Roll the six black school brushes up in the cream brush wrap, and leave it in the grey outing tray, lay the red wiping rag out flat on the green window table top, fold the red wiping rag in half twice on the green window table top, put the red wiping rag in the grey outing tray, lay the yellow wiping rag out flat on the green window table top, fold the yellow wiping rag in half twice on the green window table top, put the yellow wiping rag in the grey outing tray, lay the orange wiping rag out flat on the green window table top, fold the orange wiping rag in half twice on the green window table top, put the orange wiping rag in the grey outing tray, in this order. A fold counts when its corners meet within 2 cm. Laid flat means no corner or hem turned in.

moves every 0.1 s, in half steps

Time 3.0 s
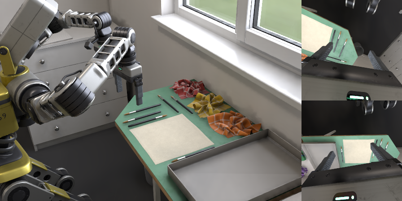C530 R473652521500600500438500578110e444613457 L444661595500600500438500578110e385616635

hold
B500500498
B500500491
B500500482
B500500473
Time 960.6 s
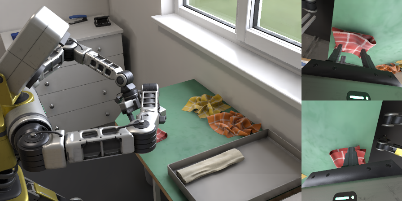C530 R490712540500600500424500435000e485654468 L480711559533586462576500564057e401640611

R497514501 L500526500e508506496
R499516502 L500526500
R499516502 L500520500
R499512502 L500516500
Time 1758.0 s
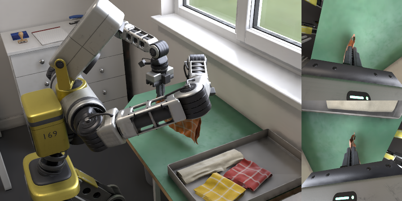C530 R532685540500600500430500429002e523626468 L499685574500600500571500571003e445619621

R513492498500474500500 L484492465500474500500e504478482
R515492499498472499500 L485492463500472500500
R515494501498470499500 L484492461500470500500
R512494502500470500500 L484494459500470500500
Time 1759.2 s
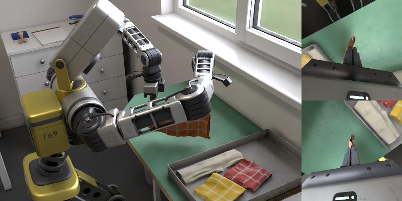C530 R540682541500600500486500401002e524628470 L492682548500600500515500599003e451608605

R506500502500476500500 L501500460500476500500
R506500502500476500500 L501500460498476499500
R504500501500476500500 L503500461498476499500
R502502501500476500500 L505500461500474500500
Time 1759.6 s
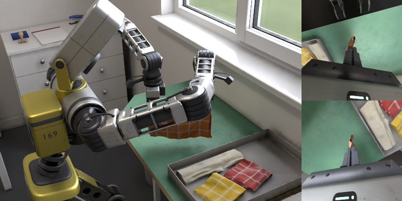C530 R540682541500600500503500400002e524629471 L493682540500600500497500600003e454606598

R502502501500476500500 L505502461500476500500e510488457
R502502501500476500500 L505502461500476500500
R499500502500476500500 L507502462500476500500
R499502502500476500500 L509502461500476500500
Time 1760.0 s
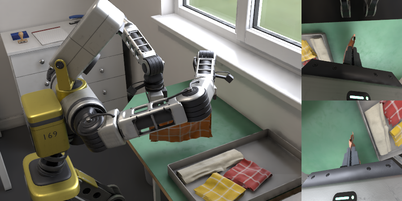C530 R541682541500600500521500402002e524630471 L494682531500600500479500598003e457604590

R500502500500476500500e500498500 L509502461500476500500
R501504498500476500500 L511502461498476499500
R498502499500476500500 L511504461498478499500
R498504499500476500500 L513504462500478500500
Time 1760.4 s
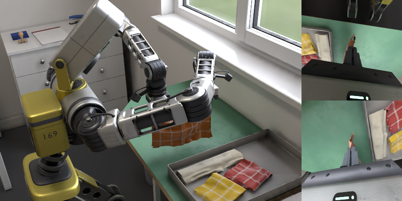C530 R540683541500600500538500408002e524630471 L497683523500600500462500593003e459604582

R499504497500476500500 L513504462500476500500
R499506497500478500500 L512504466500478500500
R498504499500486500500 L509504480500486500500
R500500500
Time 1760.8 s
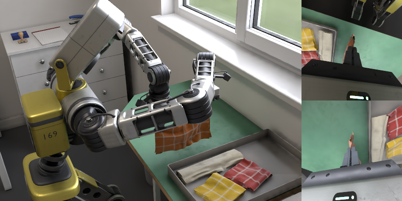C530 R540684541500600500550500413002e524631471 L499684517500600500450500587003e462605575

hold
hold
hold
hold
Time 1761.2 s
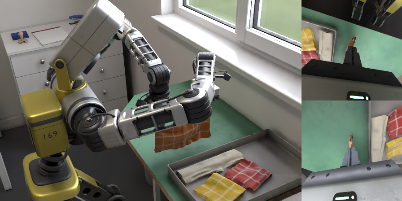C530 R540684541500600500550500413002e524631471 L499684517500600500450500587003e462605575

hold
hold
hold
hold
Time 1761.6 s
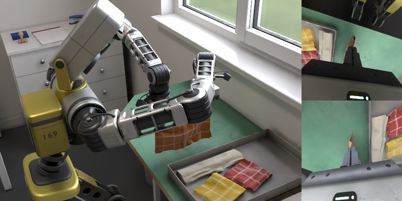C530 R540684541500600500550500413002e524631471 L499684517500600500451500587003e462605575

hold
hold
hold
hold
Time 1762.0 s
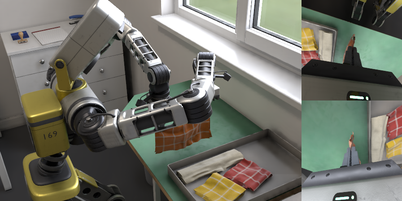C530 R540684541500600500550500413002e524631471 L499684518500600500451500587003e462605575

hold
hold
hold
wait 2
R499510502 L497510501
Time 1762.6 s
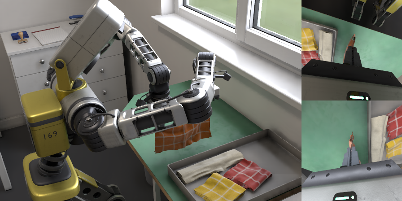C530 R540684541500600500550500413002e524631471 L499684518500600500451500587003e462605575

R496520505 L496518505
R492524510 L494522511e499500504
R490522516 L492522516e496496507
R488520521 L488520521498500499500
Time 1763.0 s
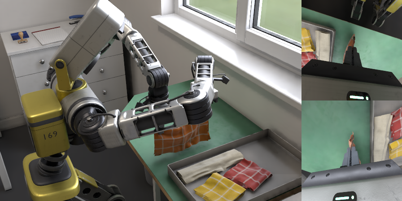C530 R539688543500600500550500413002e525633472 L498688520500600500451500587003e461605575

R487516525499500497500 L485516525496500499500
R484514528497500497500 L484514528497500497500
R483512530495500496500 L483512530497500497500
R483514532495500496500 L483512530495500496500
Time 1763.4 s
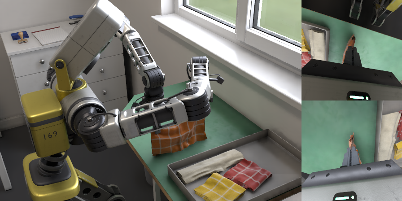C530 R536691549502600498549497413002e524634479 L494691525502600498451503587003e460604582

R483514532494500494500 L483514532491500497500
R483514532494500494500 L483516532491500497500
R483516530492498493500 L481516531493500496500
R481518530492500493500 L481518530493500496500
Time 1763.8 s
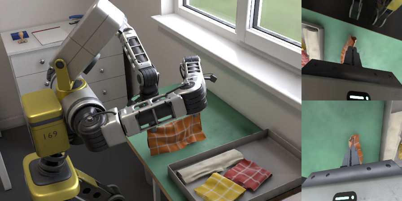C530 R532694555507599492549490414002e523634488 L490695532505600492451510587003e456604590

R481520530494500494500 L483520530491500495500e482496534
R483522530492500491500 L485522531489500494500e482498534
R484526528491498490500 L486524529489500494500
R484526528489498490500 L484526528489500494500
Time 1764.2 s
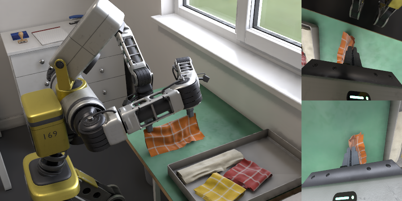C530 R528699562513598486549482415002e519635498 L487699538509598484451518586003e453604598

R487526527489500490500 L484526528487500494500
R487524525489500490500 L485526526487500494500
R485526525490500492500 L485526525487500494500
R486528523490498492500 L486526523487500494500
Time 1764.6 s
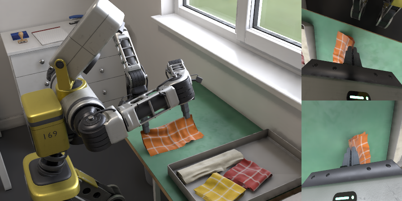C530 R525705567519596478547472417002e514638508 L484705544514596475453528583003e449605605

R488528523491498490500 L488526523487500494500e486512529
R488526523491500490500 L488528523489500494500e490524537
R486528523492500493500 L488528521491500495500e491540545
R488526521492498493500 L487528521493500496500e487544551
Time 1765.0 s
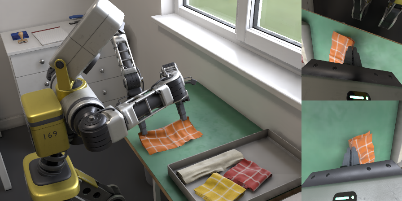C530 R522711572525593472546463419002e508643517 L481711549518593467454537581003e447611613

R489526520494498494500 L488526521493500496500e483546549
R490522518496500494500 L490522518495500496500e483542543
R490518516495500496500 L492516516497498497500e484534535
R494512513 L494510513e488526523
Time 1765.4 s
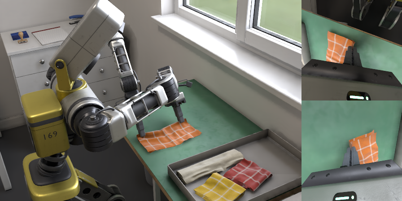C530 R520715576529590468545458421002e503647524 L479715552521591464455542579003e443620622

R495506509 L495506509498500499500e487518521
L497504503
hold
hold
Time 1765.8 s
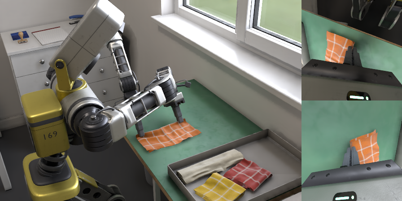C530 R520716577529590468545458421002e501648525 L478716554521591463455543579003e441622625

hold
R503498497500500500516 L503498497500500500515e502504501
R505496491500500500531 L505496491500500500530e504510501
R506494487 L506494487e506512502
R505496491500500500507 L506494489502500501508e506512502
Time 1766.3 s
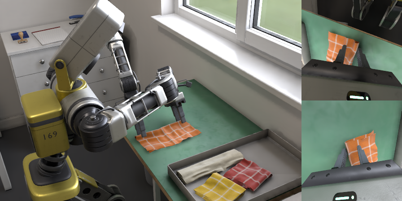C530 R520715575529590468545458421033e503647523 L479715552521591463455542579033e442624625

R506494489500500500500 L508494490500500500500e506514502
R504498493 L505496491e502514505
R503498497
hold
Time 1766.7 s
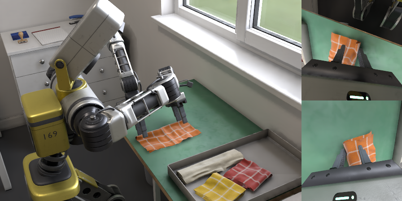C530 R521715574529590468545458421040e504646522 L480715550521591463455542579040e443626626

R497494503502500501500 L498496506502500501500e494502504
R495492509506500502500 L494492511506500502500e492500506
R494490513508500501500 L492490512505500504500e490496505
R494492513506498500500 L492490512505500504500
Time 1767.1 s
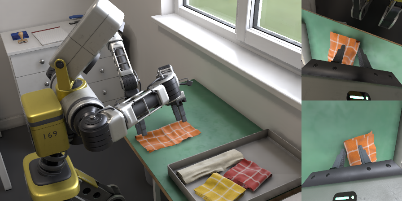C530 R521713575528592471545461420040e505645521 L479713552519592466455540580040e441626627

R494492513506498500500 L494490513505500504500
R491490514508498503500 L494490513508500503500
R492490512508500503500 L494492513508500503500
R494490513506500500500 L494492511505500504500
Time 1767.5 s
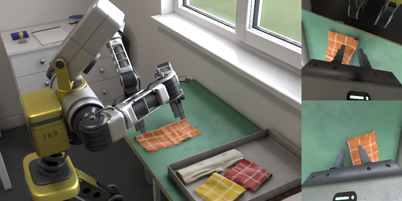C530 R519711578528593476546465418040e505643521 L477711555517594470454535582040e440623627

R494492513506498500500 L494490513505500504500
R494490513508498501500 L494490513505500504500
R496486505509502503500 L495492513506504502500
R499482502511506506500 L498492512506508502500
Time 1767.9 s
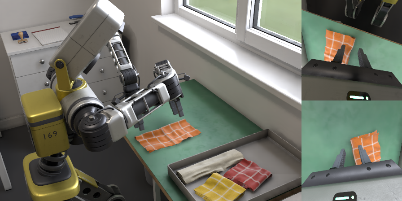C530 R518709580527595482547470417040e506642520 L476709557515595473454531583040e438621627

R503478497513506506500 L499490515508512501500
R504474493514506507500 L501488517508514501500
R507472486514506507500 L499486521510516501500
R511474480513506506500 L499484523510516501500
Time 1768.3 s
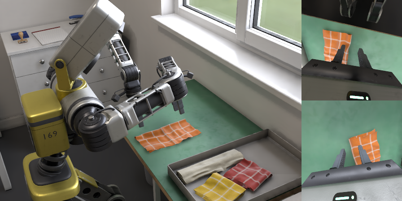C530 R519704579521597490544481412040e511638513 L476707561512597478462525589040e436620627

R514476477513506506500 L499484523510516501500
R515480475513506506500 L499484523510518501500
R513486475513506506500 L500486523509516503500
R513488475513508506500e522490455 L499488521509514503500
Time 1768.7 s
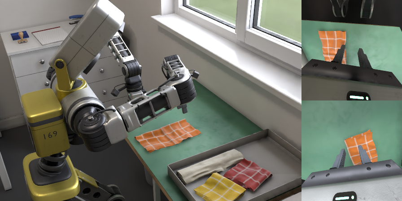C530 R522699574517599499541492409040e517636503 L476703566508598483473518595040e433618628

R512490479513506506500e519492456 L499490516508512501500
R510494482513506506497e516496459 L500490513506510500500
R508500482508504507500 L500494506504506501500
R510502476501504504497
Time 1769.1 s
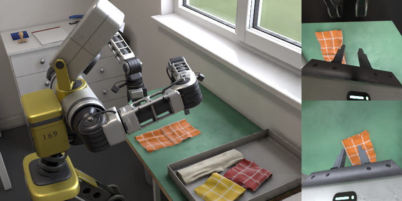C530 R524698569512599506537501407037e521635494 L476701569506599487480514597040e432618628

R510504470499502504500
R512504464498502506497
R514506458498504506500
R515506455496504505497
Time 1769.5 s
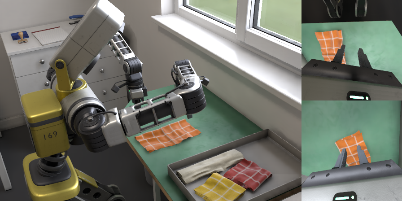C530 R527699562509599505535502406032e523635488 L476701569506599488480513597040e432617628

R516508453496504507500
R517508451496504507497
R517506451496504505500
R516506453498504506497
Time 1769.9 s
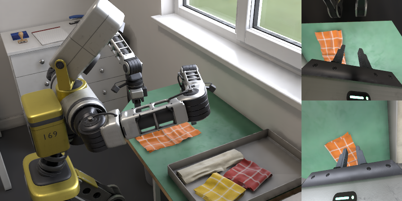C530 R530700552505600502532500405026e525636479 L476701569506599488480513597040e432618628

R515506456498504506500
R513506462498504506497
R511504468496504505500
R510502476
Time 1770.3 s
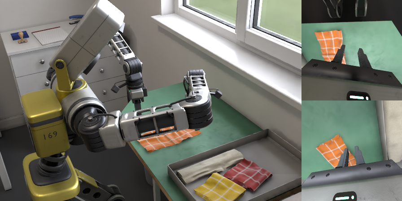C530 R533701543501600501529500404020e526637472 L475701569506599488480513597040e432618628

R506502487
R502500494
hold
hold
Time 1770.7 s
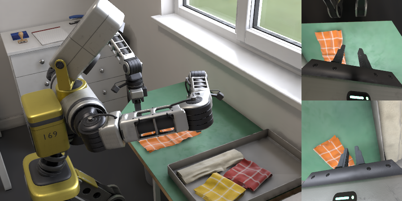C530 R534702542501600500529500404020e526638470 L475701569506599488480513597040e432618628

R495504502500498500497
R490508503500494500500
R486512504500492500496
R484514505500492500495
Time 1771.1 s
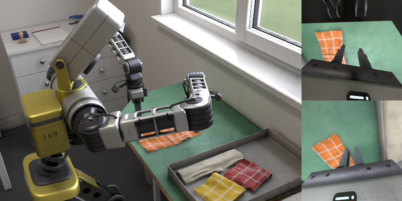C530 R532703542501600500533500405011e526638471 L476701569506599488480513597040e432617628

R481518506500490500500
R479520506499488502500
R479520506499488502500
R479520506500488500496
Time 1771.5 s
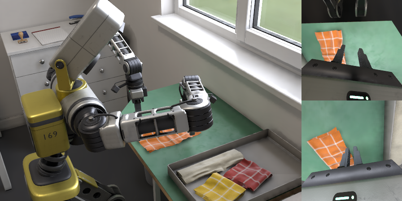C530 R527707543500600500540500409005e526640472 L476701569506599488480513597040e432617628

R479518506501488498500
R477518505500488500500
R480518504500490500500
R484516505500492500495
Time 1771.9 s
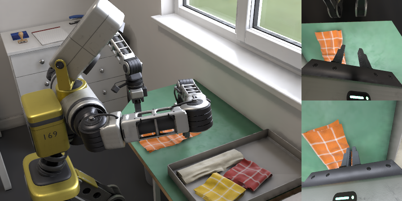C530 R523711544501600500548500412000e526642474 L476701569506599488480513597040e432617628

R486512504500492500500
R489512502500494500500
R493518502
R497522501
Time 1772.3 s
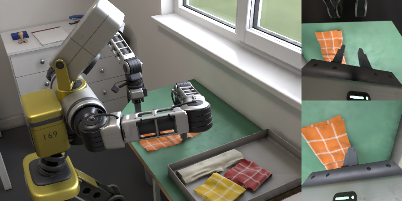C530 R521715545501600500551499414000e526643475 L475701569506599488480513597040e432617628

R500522500
R500518500
R500514500
R500512500
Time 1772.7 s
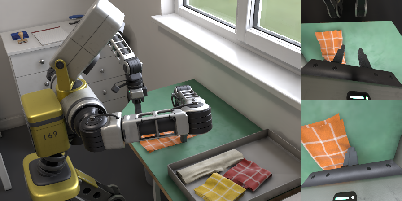C530 R521718545501600500551500414000e526645475 L475701569506599488480513597040e432617628

hold
R500506500500498500500
R502506501
R504506501
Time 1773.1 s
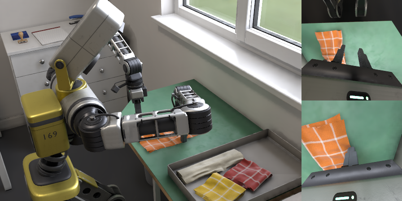C530 R521718545501600500551500414000e526645475 L475701569506599488480513597040e432617628

R504506501499498502500
R503506503499496502500
R503506503500496500500
R505506504500496500500
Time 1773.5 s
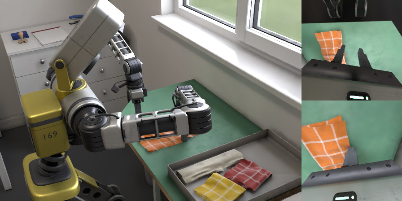C530 R522718546500600500553500415000e526645476 L475701569506599488480513597040e432618628

R505506504500496500500
R505506504500496500500
R506506502
R506506502500498500500
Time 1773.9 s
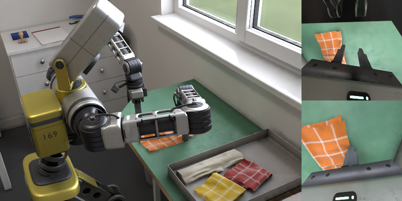C530 R523718547500600500555500417000e526646477 L475701569506599488480513597040e432617628

R504506501498496499500
R502506501
R502506501
hold
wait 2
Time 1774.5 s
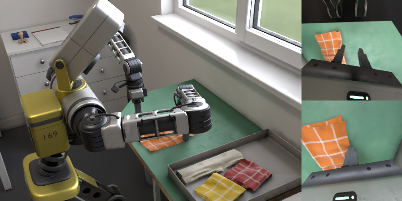C530 R523718547500600500557500418000e526646477 L475701569506599488480513597040e432617628

L504502493500498500497e510490491
L507502486502494501500
L507502479504494501500
L508502475502494501494
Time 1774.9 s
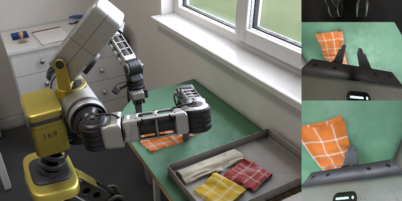C530 R523718547500600500557500418000e526646477 L476702566506599489477512597037e436615625

L510504472501494503500
L511504468501494503497
L512504464502494501500
L513504462502494501497
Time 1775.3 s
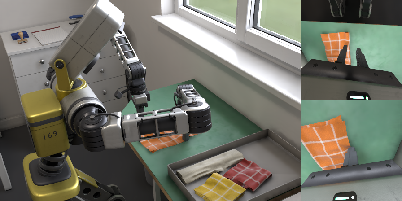C530 R523718547500600500557500418000e526646477 L479702559505599491473510596028e443614619

L515504463501492503500
L515506461501492503497
L514506458502494501500
L515506456504494501496e535494453
